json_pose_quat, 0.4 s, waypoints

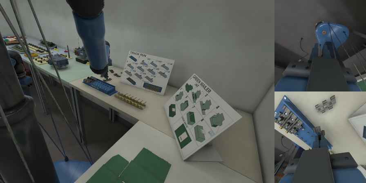R 598 -122 108, 0 -1 -100, 51 -86 1, 7. L 185 220 89, 0 0 -100, 0 -100 0, 17. Base. Camera -417 -417 547, 87 2 -49, 7 -99 9
{"right": {"position": [0.598, -0.122, 0.108], "rotation": [0.004, 0.964, 0.264, -0.003], "gripper": 0.007}, "left": {"position": [0.185, 0.220, 0.089], "rotation": [0.000, 1.000, 0.000, -0.001], "gripper": 0.017}, "base": [0.000, 0.000, 0.000]}

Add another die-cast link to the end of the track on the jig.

{"right": {"position": [0.574, -0.064, 0.108], "rotation": [0.002, 0.992, -0.129, -0.002], "gripper": 0.000}, "left": {"position": [0.185, 0.219, 0.088], "rotation": [0.000, 1.000, 0.000, 0.000]}}
